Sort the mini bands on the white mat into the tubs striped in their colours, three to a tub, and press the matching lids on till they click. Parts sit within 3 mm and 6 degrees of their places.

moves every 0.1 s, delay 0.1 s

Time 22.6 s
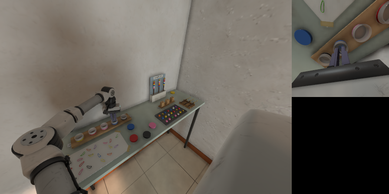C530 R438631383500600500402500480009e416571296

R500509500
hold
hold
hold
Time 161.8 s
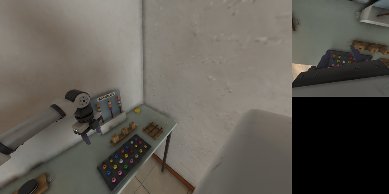C530 R430609331500600499532501595060e397564246

B509477493
B508481495
B506485496
B505489497
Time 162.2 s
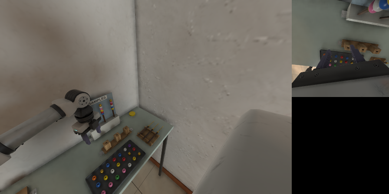C530 R430609330500600499532501595060e398564247

B503493498
hold
hold
hold
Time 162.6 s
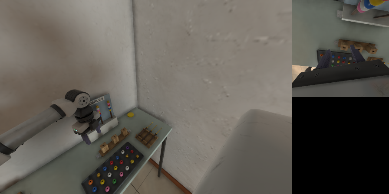C530 R430609330500600499532501595060e398564248

R508503510501502501506
R518505522501505502500
R526507532501506502500
R529507537502506502500
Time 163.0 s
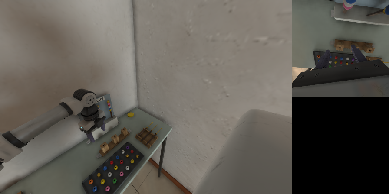C530 R435611337499600500537501593066e399564253

R531507541502506502500
R531505543502505502500
R529504544502505503500
R527503544503506503500
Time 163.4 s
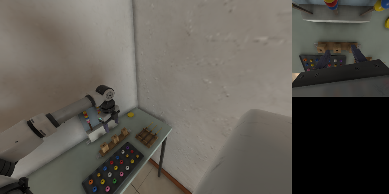C530 R448613354496600502544500590066e404563273

R525504546502506502500
R522505547502506502500
R519511547502506503500
R516517547502506503500
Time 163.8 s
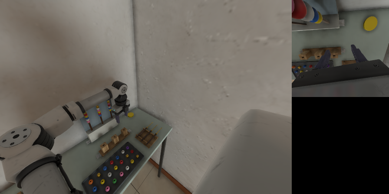C530 R458615374492600505552500586066e414563292

R512523547502505502500
R509525547502505502500
R506525545502506503500
R504523543502506503500
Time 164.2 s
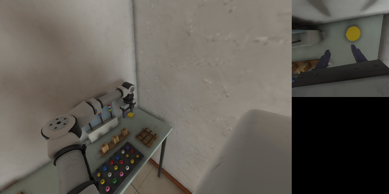C530 R463625394489599507558500581066e427568307

R501519535502505503500
R500516526502504502500
R499510514502503501500
R499507505
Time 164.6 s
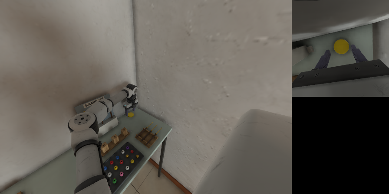C530 R464633407486599510564501577066e438573317

hold
hold
hold
R500507500
R500514500
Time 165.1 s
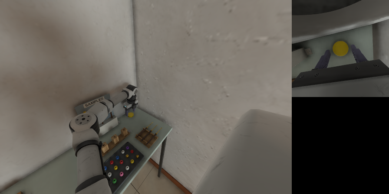C530 R463634407486598511564500576066e438574317

R500513500
R500506500
hold
hold
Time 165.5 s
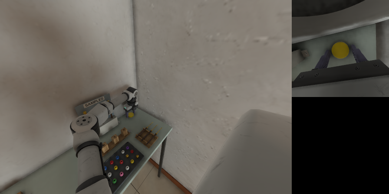C530 R463638407486598511564500576066e438576317

R500501500499500500478
hold
hold
hold
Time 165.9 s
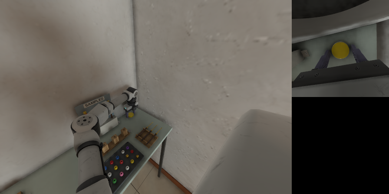C530 R463638407486599510564501576066e439576318

hold
hold
hold
hold
R500493500500500500490
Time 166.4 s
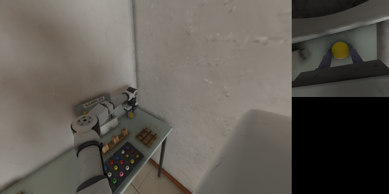C530 R463638407486599510564501576052e439576318

R500485497
R501478484500498500500
R501475469500497499500
R498472459500496499500
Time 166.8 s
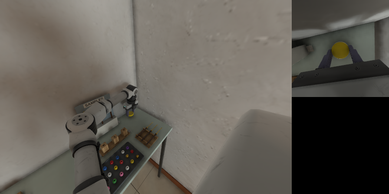C530 R464632403486598510563501578052e436573316

R495470454499496499500
R490469453499496499500
R485471453499496498500
R479480452499496498500e469491461
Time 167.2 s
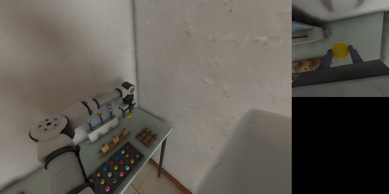C530 R461619384487599510559499581052e424565303

R476490451499496499500e469497458
R473498451499496499500
R470502451499496499500
R468503452499496499500
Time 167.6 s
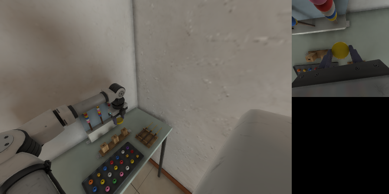C530 R451615364488599509554499584052e411562286

R467502453499496499500
R466501455498496499500
R465500455499496499500
R464499456499496499500
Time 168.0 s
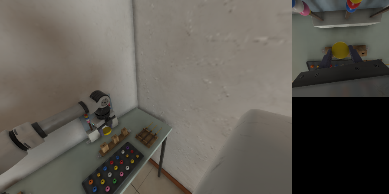C530 R437616344489599508549499587052e401563264

R464498457499497499500
R464502458499497499500
R463508459499496499500
R464515460499496499500
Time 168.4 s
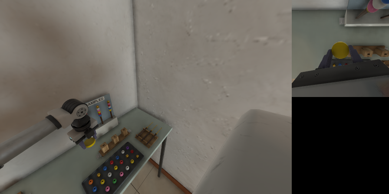C530 R422616326491599507545498589052e398565240

R464520462499496499500
R464520462499496499500
R464518461499496499500
R463513461500496499500
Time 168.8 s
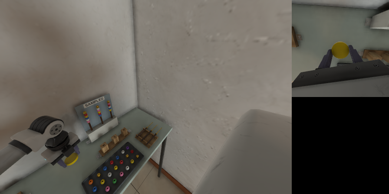C530 R407624309492600505540498592052e400571219

R462509460500496500500
R461504460499496500500e514510465
R461500460499496499500e514508470
R461496460499496499500e515501472
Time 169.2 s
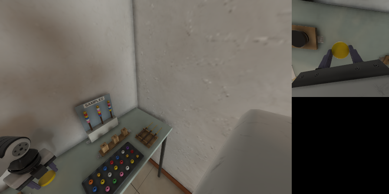C530 R391627292493600505534498594052e405576202

R461495460499496499500e514499476
R461495461499496500500
R461497461499496500500
R461499460499497500500
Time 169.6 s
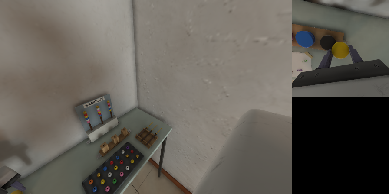C530 R374625275494600503529498596052e411577192

R461500459499497499500
R461501460500496499500
R461501460500496500500
R461500460499496500500
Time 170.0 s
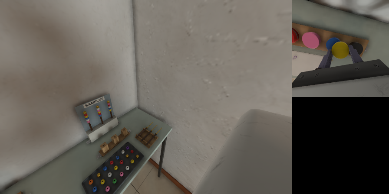C530 R358626258496600503524498597052e415577186

R462499459499496500500
R462499459499496500500
R462500459499496500500
R463500459499496500500
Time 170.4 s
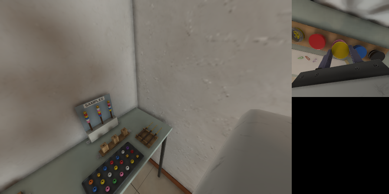C530 R342625240497600502518499598052e416577186

R463499459499496500500
R464498459499496500500
R467499461499496500500
R471500465499497500500
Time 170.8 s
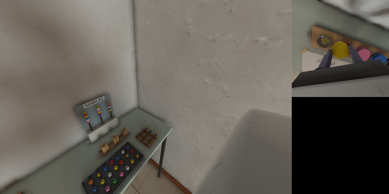C530 R327625222498600501512500599052e413576190

R475501470499497500500
R485503482
R494505495
R499504501
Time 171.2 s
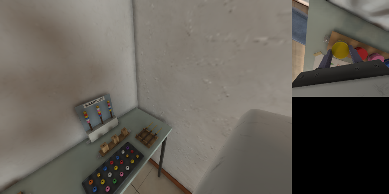C530 R319626211499600500509500600052e408576197

R500502501
hold
hold
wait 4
R500504501
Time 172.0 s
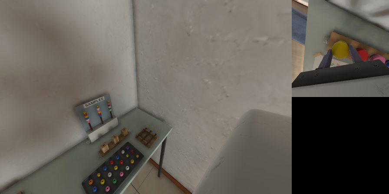C530 R319627212498600500509500600052e408576197

R501508501
R502507500
R503503500
hold
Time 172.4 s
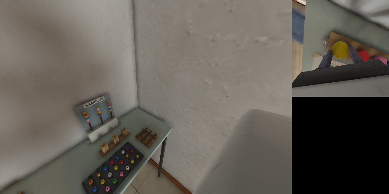C530 R319630212498600500509500600052e408577196

R501501500500500502500
R501502500500500505500
R501502499501500508500
R500502500501500508500
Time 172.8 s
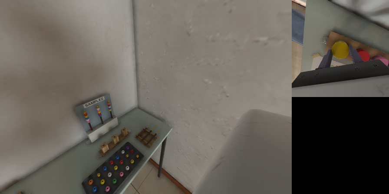C530 R320630212493600500509501600052e410578193

R499503500501500507500
R499502501501500505500
hold
hold
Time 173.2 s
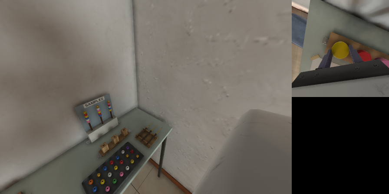C530 R320631212484599501509500600052e415579187

hold
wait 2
R500504500
R500508500
R500510500
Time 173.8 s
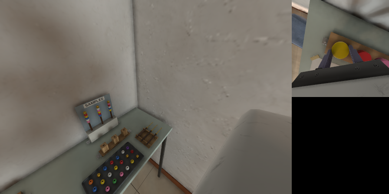C530 R319631212484599501509500600052e415580186

R500513500
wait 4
R500513500
R500514500
R499515500
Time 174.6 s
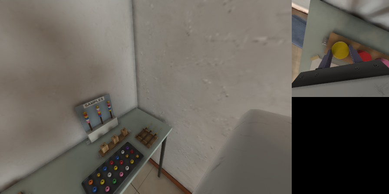C530 R319632212483599501509500600052e415580186

R499516500
hold
hold
R500508500
R500502500500500499510
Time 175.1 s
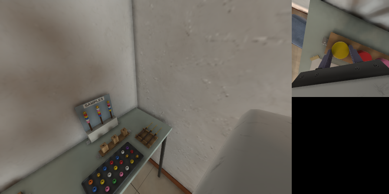C530 R319632212483599501509500600052e414580186

R500500500500500499509
hold
hold
hold
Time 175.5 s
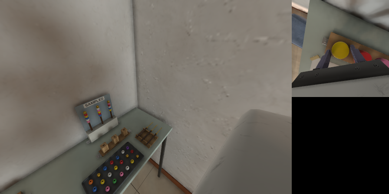C530 R319632212484599501509500600061e415580186

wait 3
R500497500
R500494500
R500489500
R501485499
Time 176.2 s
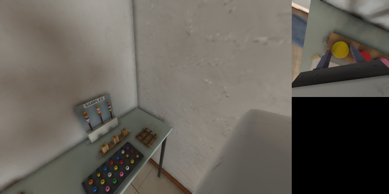C530 R319630212484599501509500600061e415579186

R509480492499500497500
R518477484499500495529
R524474479500500494500e512491487
R527473477500500494500e515489485
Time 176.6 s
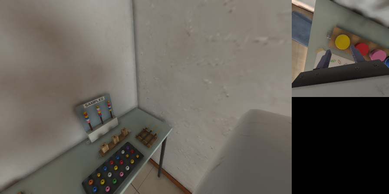C530 R324621208489599500509501600061e416575185

R527474477499500494500e514485487
R526474478499500494500e513486489
R521478482500500494500
R515484487500500495500
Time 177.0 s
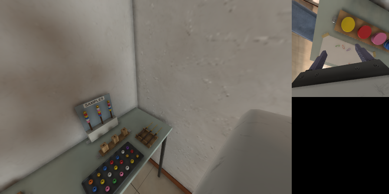C530 R336609198497600500509501600090e422569179

R508492494500500497500
hold
hold
hold
hold
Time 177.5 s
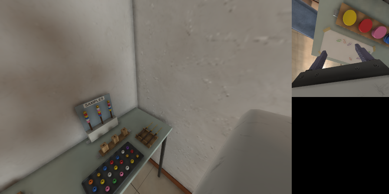C530 R339606196501600500509500600090e424567178

hold
hold
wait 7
R500499500
hold
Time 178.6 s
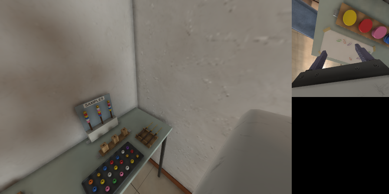C530 R338606196501600500509500600090e424567178

done
